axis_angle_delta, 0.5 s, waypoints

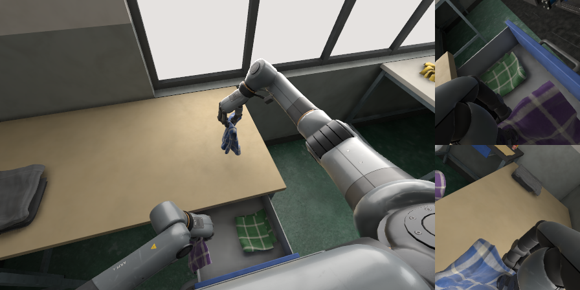R 654 -200 937, 0 0 -100, -1 100 0, 0, tips 17 41 122, 24 57 124, 6 57 124, -13 52 121. L 307 4 778, 1 19 -98, 0 98 19, 0, tips 18 -43 121, 25 -60 125, 6 -58 124, -13 -52 121. Base. Head -14 52. Camera 145 -18 1501, 59 -15 -80, -24 -97 0

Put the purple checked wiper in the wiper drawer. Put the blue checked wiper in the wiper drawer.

right position: 0.0 0.0 0.0; thumb: 0.3 2.2 -1.0; index: -0.1 -1.5 -0.6; middle: 0.0 -0.7 -0.3; ring: 0.0 0.0 0.0
left position: -0.1 -8.9 -5.2; rotation: 0.99 -0.05 -0.11 4.1; thumb: 0.2 -1.9 -1.0; index: -0.1 1.8 -0.7; middle: 0.0 0.8 -0.3; ring: 0.0 -0.1 0.0
head: 0.1 0.0
